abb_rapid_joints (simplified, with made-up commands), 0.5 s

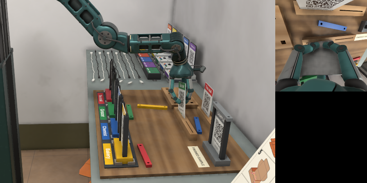R joints 10 36 59 24 -76 104, 615 -87 95, 6 -27 -96, -51 -84 20, 12, tips 0 -14 152, 12 7 152, -12 7 153. Torso joints 768. Base. Camera 202 -1348 633, 16 92 -36, 99 -16 5
MoveAbsJ [9.9,35.8,58.6,24.0,-75.6,104.4], v10, fine, tool0;
g_MoveTo 11.8;
Set_thumb [0.0,-14.2,152.1];
Set_index [12.2,7.0,152.5];
Set_middle [-12.4,7.1,152.6];
Set_torso [767.9];
Set_base [0.0,0.0,0.0];

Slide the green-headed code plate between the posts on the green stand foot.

MoveAbsJ [9.9,35.9,58.4,24.0,-75.5,104.4], v10, fine, tool0;
g_MoveTo 0.0;
Set_thumb [0.0,-10.2,152.0];
Set_index [5.1,2.9,152.3];
Set_middle [-6.9,4.2,152.5];
